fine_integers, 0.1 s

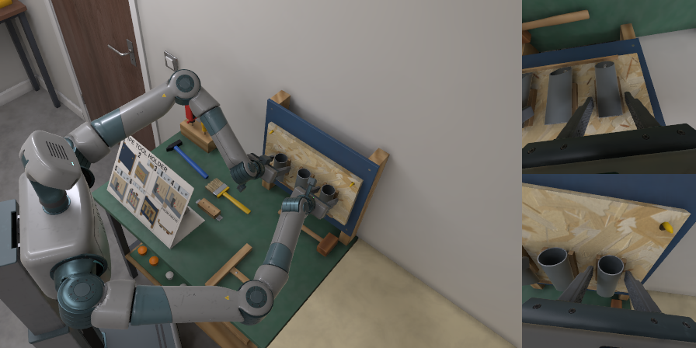R 898 19 1124, 71 42 -56, 50 -86 0, 70. L 787 209 1123, 71 42 -56, -51 86 0, 70. Base. Camera 287 -787 2423, 25 58 -78, 94 -33 6
89765,1902,112397,-24904,-6694,-13121,6977,78690,20928,112308,-5773,21098,3066,6977,0,0,0

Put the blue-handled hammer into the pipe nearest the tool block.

86951,463,114595,-24851,-6790,-13081,6977,76004,19745,114612,-5898,21107,2947,6976,0,-2,1
